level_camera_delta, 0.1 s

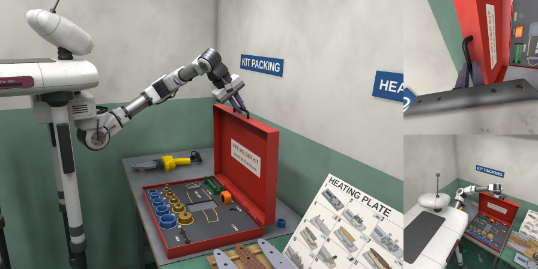R 151 261 1150, 55 81 22, -75 59 -29, 10. Base. Camera 676, 0 30 95, 100 -1 0

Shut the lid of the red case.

R449506479496500507498 B500500500
